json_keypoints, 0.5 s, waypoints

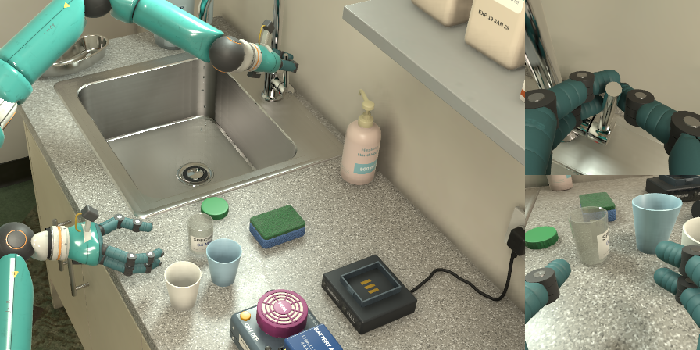R 423 130 974, 82 53 -21, 54 -84 1, 65, tips 0 -42 145, 12 41 147, -12 41 147. L 529 706 1044, 38 80 -46, 92 -40 5, 0, tips 0 6 144, 12 -3 144, -12 -13 146. Camera 859 -858 2015, -18 75 -63, 96 27 5
{"right": {"points": [324.3, 66.8, 998.6, 400.2, 165.8, 973.1, 446.3, 93.8, 974.0], "thumb": [0.0, -41.7, 145.2], "index": [11.5, 40.7, 146.8], "middle": [-11.5, 40.9, 146.6]}, "left": {"points": [484.2, 610.0, 1099.0, 538.5, 702.5, 1044.2, 520.1, 710.4, 1043.2], "thumb": [0.0, 6.3, 144.4], "index": [11.5, -2.6, 144.0], "middle": [-11.5, -13.2, 146.0]}}

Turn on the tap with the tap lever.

{"right": {"points": [324.0, 66.5, 998.7, 399.9, 165.7, 973.2, 446.1, 93.4, 974.1], "thumb": [0.0, -42.0, 145.2], "index": [11.5, 41.2, 146.8], "middle": [-11.5, 41.4, 146.7]}, "left": {"points": [480.9, 607.4, 1097.4, 536.1, 700.5, 1044.5, 517.8, 708.5, 1043.3], "thumb": [0.0, -6.7, 137.4], "index": [11.5, 3.4, 141.0], "middle": [-11.5, -1.2, 141.0]}}
